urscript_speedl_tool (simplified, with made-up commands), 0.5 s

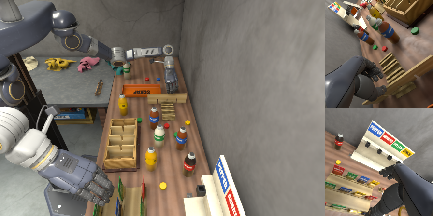R -173 484 241, 0 100 0, 99 0 -14, 96, tips 15 -12 123, 21 106 124, 4 106 125, -13 107 122, -28 104 102. L 70 715 986, 13 99 1, -6 0 100, 18, tips 15 -30 125, 21 -63 126, 4 -63 125, -13 -64 122, -27 -66 109. Base. Camera 834, 2 66 75, 100 -4 0

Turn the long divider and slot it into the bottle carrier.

right: speedl(in_tool([0.000, 0.000, 0.000, 0.00, 0.00, 0.00]), a=5)
right: rq_move(0)
right: set_thumb([0.000, 0.000, 0.000])
right: set_index([0.000, 0.000, 0.000])
right: set_middle([0.000, 0.000, 0.000])
right: set_ring([0.000, 0.000, 0.000])
right: set_little([0.000, 0.000, 0.000])
left: speedl(in_tool([-0.018, 0.013, 0.015, 0.01, -0.01, -0.01]), a=5)
left: rq_move(207)
left: set_thumb([0.000, 0.000, 0.000])
left: set_index([0.000, 0.000, 0.000])
left: set_middle([0.000, 0.000, 0.000])
left: set_ring([0.000, 0.000, 0.000])
left: set_little([0.000, 0.000, 0.000])
set_base([0.000, 0.000, 0.000])
